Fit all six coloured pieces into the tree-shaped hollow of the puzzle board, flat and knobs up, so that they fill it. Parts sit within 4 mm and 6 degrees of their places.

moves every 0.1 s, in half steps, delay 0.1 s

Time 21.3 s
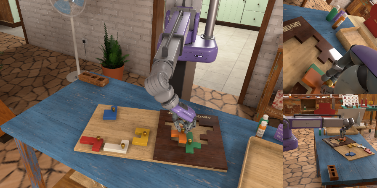C533 R547647423501600497600498493006t515535622i524553621m506558623r492529564l483531556e524595447

hold
hold
hold
R500500502498502500500
R499502504498506500500
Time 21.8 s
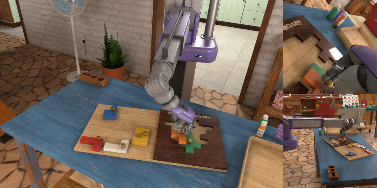C533 R547647423501600496600498493006t515535622i524553621m506558623r492529564l483531556e524595447

R499506504498508500500
R499508504
R500510502
R500508502
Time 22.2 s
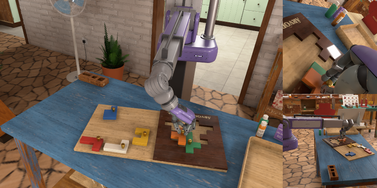C533 R547649423501600496599498489006t515535622i524553621m506558623r492529564l483531556e524597449

R500508502
R500508502
R500508502
R500508500
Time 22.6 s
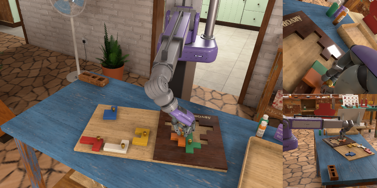C533 R547651423501600496599498489006t515535622i524553621m506558623r492529564l483531556e524598449

R500508500
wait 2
R498498502t500506498i499500500m500495498r500500499
R498496502t500502499i499500500m500498499r500500499
Rt500499500i500501500m500501500r499500500l499500500
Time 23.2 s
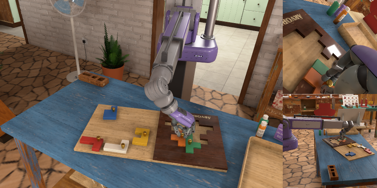C533 R547652423501600496599498489007t515534622i523553621m506558623r492529564l483531557e524599449

Rr499500500l500500499
Rt500499500m500501500r500500499l501500500
R500498502t500499500i500501501m500501500r501500500l501500500
Rt500497500i500503501m500503500
Rt500494500i500508502m500506500r500500503l500499503
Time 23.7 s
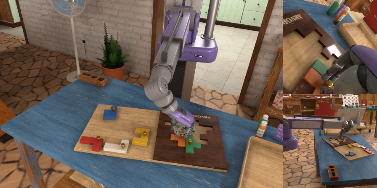C533 R547652423501600496599498489011t515532622i523555621m506561623r493529564l483531556e524599449

R500496502t500491500i500514502m500508500r499501507l500500505
R500490502t500491500i500514501m500509499r499500505l499500510
R500478502i500510500l500500506
R498462502t501498500i500505499r500500505l500501508
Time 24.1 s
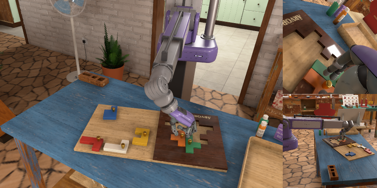C533 R547650423501600496599498489033t514523622i523570624m506570623r492529571l482531564e524598449

R489454502500502498500t501501500i500502499m500501500r500500505
R475458504r500501503l500502505
R449470503502504500500t500501500r499501502l500501502
R420482504504506501500r499501502l500501502
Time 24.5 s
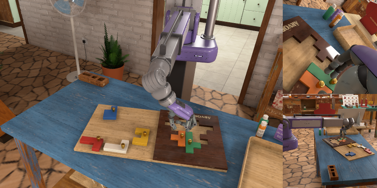C533 R542643423502600496599498488033t515524622i523572623m506572623r492530576l482532568e520591449

R395494508504506501500r499501502
R381502508504508501500
R385508508504508503500l500500501
R401514507504506503500
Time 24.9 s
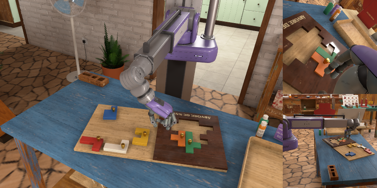C533 R520643424501600499598498482033t515524622i523572623m506572623r491531578l482532570e501591449

R430516506
R461512503502502502500
R483504503
R496500501
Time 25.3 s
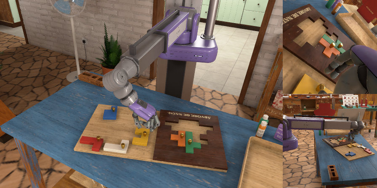C533 R510645425500600500598500481033t515524622i523572623m506572623r491531578l481532570e493593449

R500498502500500500500
hold
hold
R500508500t500503500i500498500m500497500
R502518498t500505500i500497500m500496500
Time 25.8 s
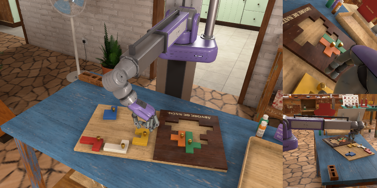C533 R510646425500600500598500481033t515524622i523571623m506571623r491531578l481532570e493594449

R502526498i500497500m500496500
R500526500t500504500i500497500m500496500
R500522502t500504500i500497500m500496500
R500512502i500497500m500496500
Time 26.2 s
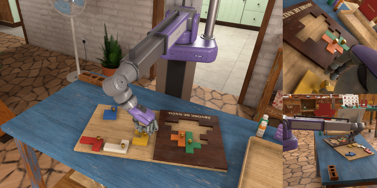C533 R510651424500600500598500481023t515529622i523568623m506566623r491531578l481532570e493599448

R500504502t500504500i500496500m500496500
Rt500504500m500496500
Ri500496500m500496500
Rt500504500i500496500m500496500
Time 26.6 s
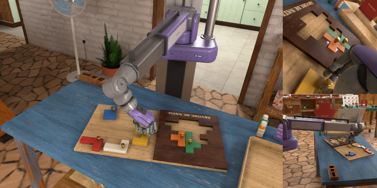C533 R510652424500600500598500481014t515534622i523564623m506561623r491531578l481532570e493599448

Ri500496499m500496500
Rt500499500i500496499m500499500
Rm500501500
Ri500500501
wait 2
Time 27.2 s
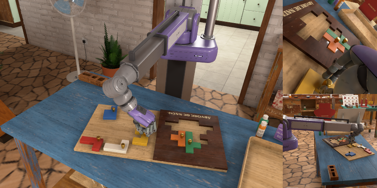C533 R510652424500600500598500481012t515533622i524559622m506561623r491531578l481532570e493599448

Ri500498500
Ri500496499
Ri500496499
Ri500496499
hold
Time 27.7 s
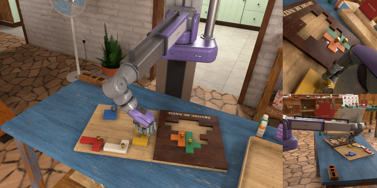C533 R510652424500600500598500481010t515533622i524556621m506561623r491531578l481532570e493599448

Ri500497499
Rt500505499i499500500m500497499r500500499l501500500
Rt500508498i499499500m500496499r500499496l502500497
Rl502499496
Ri500497499m500496498r500499496
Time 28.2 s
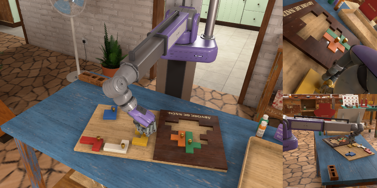C533 R510652424500600500598500481008t515535622i523555621m506560623r491531576l482532567e493599448

Rt501508498m500495498r500499496l501499496
Rt501508497r500499496l502500496
R502490502m499494498r500499496l501500496
R502480502t500507498r500499496l501500496
R500462502r500499496
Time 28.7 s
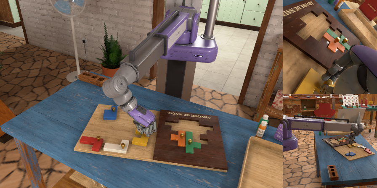C533 R510651424500600500598500481006t516536621i524554621m506560623r491529572l483531562e493598449

R500450502t500506498r500499496l500500497
R500450502m500495498r500500496
R500458502
R500476502l501500500
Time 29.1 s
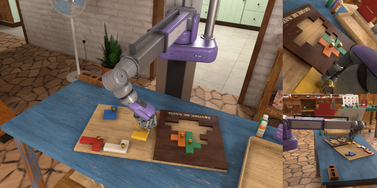C533 R510643425500600500598500481006t516536622i524554621m506559623r491528567l483531558e493590449

R500488502
Rt499506498r500501498l501500501
hold
hold
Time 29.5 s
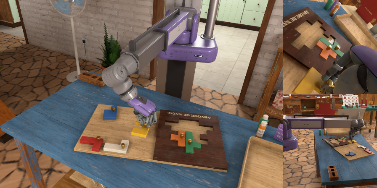C533 R510641425500600500598500481006t516536622i524554621m506559623r492529567l483531558e493589449

R502498500
R504496501500504500500
R508494501500514500500r500500497
R514494502500526502500
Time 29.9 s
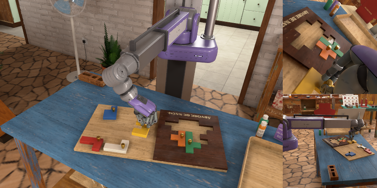C533 R511640424500600500598500479006t515536622i524554621m506559623r492529566l483531558e494589450

R526494504498540502500
R534496504498554500500
R542498505498568500500
R544498504498576500500
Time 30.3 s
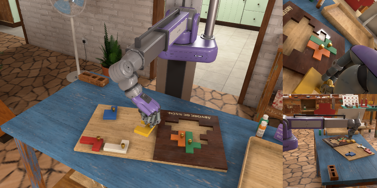C533 R516640425500600500587500451006t515536622i524554621m506559623r492529566l483531558e502589459

R548498504498580502500
R550498505498582502500
R550498505498582502500
R548498504498582502500
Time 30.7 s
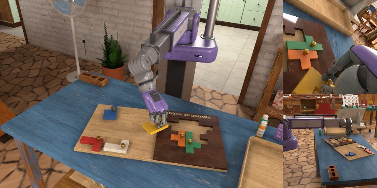C533 R525640425499600500549500413006t515536622i524554621m506559623r492529566l483531558e520588472

R548498504498582502500
R550498505498582502500
R550498503500580502500
R550498503500582502500
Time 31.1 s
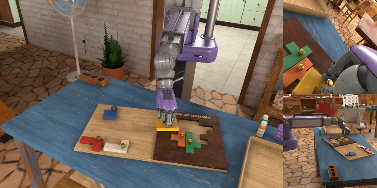C533 R535640426499600500495500400006t515536622i524554621m506559623r492529566l483531558e541588478

R548498502500582502500
R548498502497582504500
R546498502499582504500
R546498502500582502500
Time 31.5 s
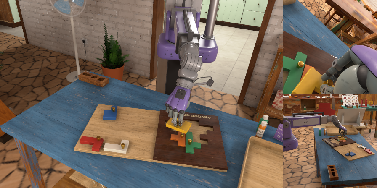C533 R545640426499600500443499418006t515536622i524554621m506559623r492529566l483531558e561588475

R546498502502582502500
R548498502502582502500
R546498502502580502500
R542500501502574500500
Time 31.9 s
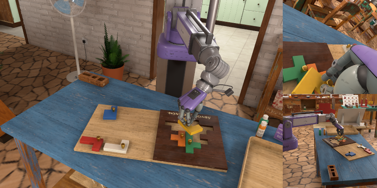C533 R554640427499600501408499460006t515536622i524554621m506559623r492529566l483531558e577589464

R536504500502564500500
R530508501502554500500
R520516501502536500500
R512524502502522500500t499507498m500494498l501500500
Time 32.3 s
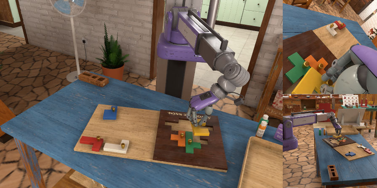C533 R561641427499600501400499500006t515536622i524554621m506559623r492529566l483531558e585590454

R504526503502512500500
R500522502
R498514502
hold
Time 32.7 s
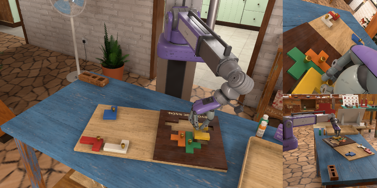C533 R562646427499600502400498508006t515536622i524554621m506559623r492529565l483531557e586594452

R500502502
hold
hold
hold
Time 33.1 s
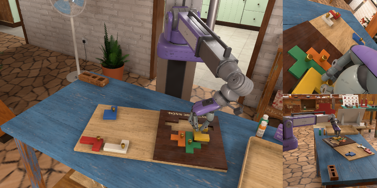C533 R562647427499600502400499508006t515536622i524554621m506559623r492529565l483531557e586595452

R496500501500502498500
R494502499502504498500
R494506497502504498500
R498508500
R498508502
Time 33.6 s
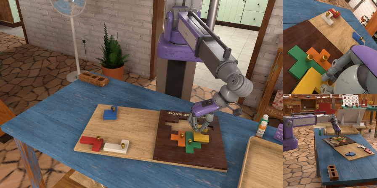C533 R562648426500600504400499510006t515536622i524554621m506559623r492529565l483531557e586596450

R498508502
R498508502
R500510502
R500508500498502500500
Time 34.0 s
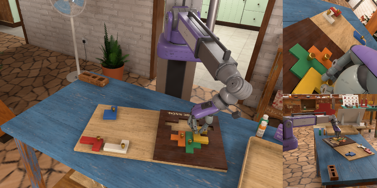C533 R562651426500600504400499510006t515536622i524554621m506559623r492529565l483531557e586598450

R500508500
R498506500
hold
R498500502
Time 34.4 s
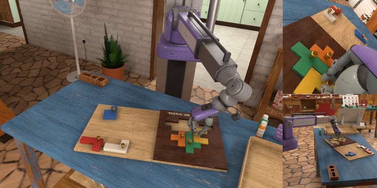C533 R562652426500600503401499511006t515536622i523553621m506559623r492529565l483531557e586599450

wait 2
Rt499503499i500499500m500497499r500500499
R498498502t500499500i500499500m500501500r500500499l501500500
Ri500501500r499500500l499500500
Rm500501500r499500500l499500500
Rt500499500i500502501m500501500r499500500l500500501
Rm500501500r501500500l501500500
Rt500495500i500505501m500505500l501500501
Rt500492499i500511501m500507499r500500503l500500506
R500496502t500490500i500515502m500510500l500500505
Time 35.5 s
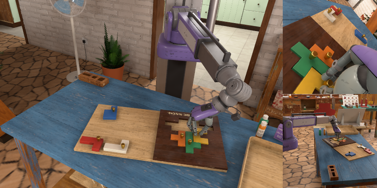C533 R562652426500600503401499511014t515532622i524557622m506564624r493529566l483531557e586599450

R500492502t500493500i500512501m500507500r499502509l500501509
R498484502m500504500l500501506
R498472502r499502506
R492462501r500501503l500501502
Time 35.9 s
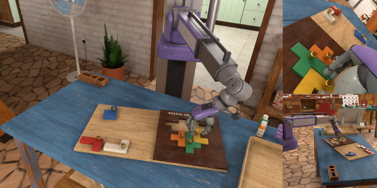C533 R562650426500600503401499511033t515524622i524571623m506572623r492531575l482531566e586597450

R484456499i500501500r500500502l500501502
R464462500500502500500r500500502l500501502
R442474496500504500500l500501504
R414488493
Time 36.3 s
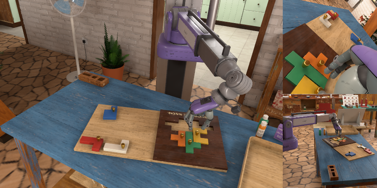C533 R557643426500600503401500511034t515523622i524572623m506572623r491531578l482532568e580591449

R390496491500504500500l500500502
R372498490498506500500
R364498489498506500500
R360498490498506500500
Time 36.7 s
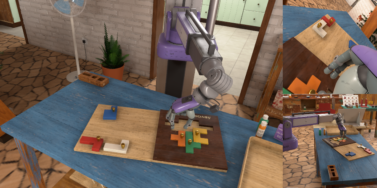C533 R536642423501600503401500515034t515523622i524572623m506572623r491531579l482532570e560590446

R360500488498506502500
R358500488498508502500
R356500487498508502500
R356498487498506502500
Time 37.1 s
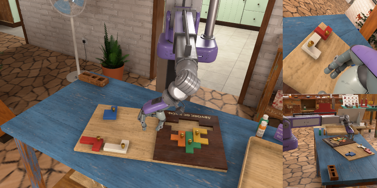C533 R508642420501600502402501519034t515523622i524572623m506572623r491531579l482532570e536590442

R360498490498506502500
R364500489498506502500
R374502490498506502500
R394506490498504502500
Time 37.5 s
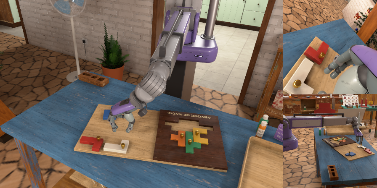C533 R481643417501600501403501523034t515523622i524572623m506572623r491531579l482532570e513591437

R420512494498504502500
R448514497
R472512499
R488506500
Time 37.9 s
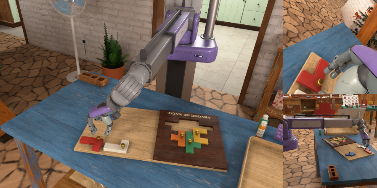C533 R466645416501600500403501526034t515523622i524572623m506572623r491531579l482532570e502593435

hold
hold
hold
R500508500500500502500t500503500i500495500m500496500
R502516500t500505500i500493500m500494500
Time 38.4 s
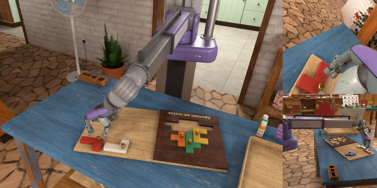C533 R465646416501600500403501526034t515523622i524572623m506572623r491531579l482532570e502594435

R502524500500500502500t500505500i500493500
R502524500t500505500i500492499m500494500
R500520500t500504500i500493499m500494500
R500512502t500504500i500494499m500494500
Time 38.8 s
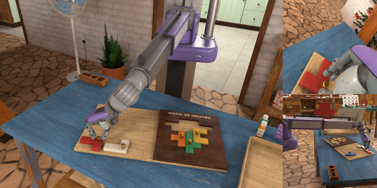C533 R465651415500600500403500526020t515529622i524563623m506565623r491531579l482532570e502599435

R500504502t500504500m500494500
Rt500505500i500496499m500494500
Rt500505500i500496499m500494500
Rt499500500i500496499m500499500
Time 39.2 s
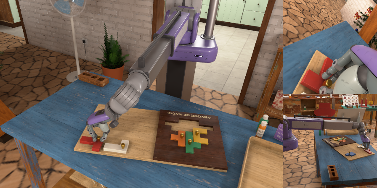C533 R465652415500600500403500526010t515533622i524557622m506558624r491531579l482532570e502599435

Rt500500499i500497499m500500499
Rt500503499i500501500m500496498
Rt501509498i499499500m500493498r500500498l501500499
Rt501513496i499497499m500492497r500499496l501499496
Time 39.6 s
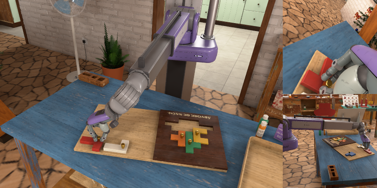C533 R465652415500600500403500526008t515533622i524555621m506558624r491531578l482532570e502599435

Rt501510497i499497500m500494498l502499496
R500492502t500509497m500493497r500499496l501499496
R500484502t500509497r500499496l501499496
R500470502r500499496l501499496
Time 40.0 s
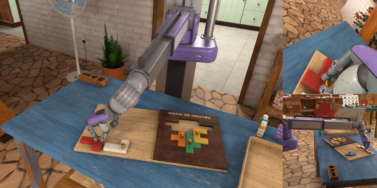C533 R465651415500600500403500526007t516534622i523554621m507557624r491530574l483531565e502598435

R500456502t500508497m499494497r500499496
R500448502i500499500r500499496l501500498
R500452502r500499496
R502468502t500508498m499494498l500501499
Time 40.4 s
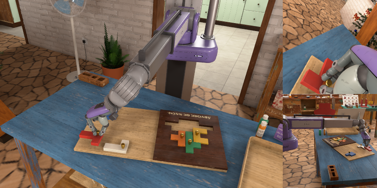C533 R465642415500600500403500526007t516534622i523555621m506557624r492529570l484530561e502591435

R502484502r500500497
hold
Rt499507498l500500501
hold
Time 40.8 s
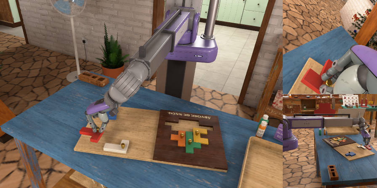C533 R465641415500600500403500526007t516535622i523555621m506558624r492529569l483531560e503589435

hold
R502496502500498500500
R508496503500492500500
R523494508500478502500
R538494513500464502500
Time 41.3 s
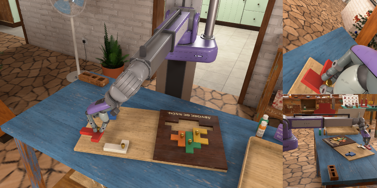C533 R467640416499600500402499519007t516535622i523555621m506558624r492529569l483531560e505589437

R558494518500446502500
R572496521500432500500
R581496524500424500500t499507497i500498499m500493497r500500498
R585498525498420500500t499508497r500500497l501500500
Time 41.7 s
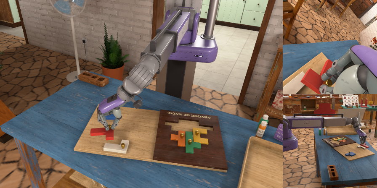C533 R480640419498600500403498477007t516535622i524555621m506558624r492529569l483531560e515589453

R587498525498420500500t499509497i499497499l501500499
R587498523498418502500r500500497
R587498523498418502500m500492497r500500497l501500499
R585498525498418500500r500500497
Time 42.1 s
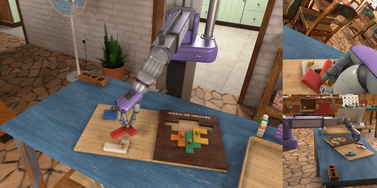C533 R497640424497600499430497429006t516535622i523554621m506558624r492529567l483531559e524589470

R585500525498418498500
R585500525498418498500
R583500523498420498500
R583498523498418498500
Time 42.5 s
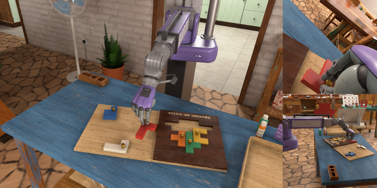C533 R514640428498600497477497403007t516535622i523554621m507558624r492529566l483531558e526589481

R583498523498418498500
R585498523498418498500
R585500523498418498500
R585500523501416496500
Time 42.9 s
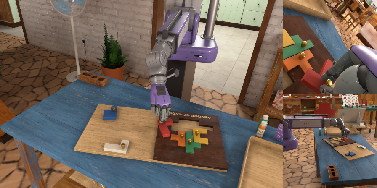C533 R531640433499600495532496405007t516535622i523554621m507558624r492529566l483531558e527589484

R583500523501416496500
R585498523501418496500
R585498523501418496500
R585500523501418496500
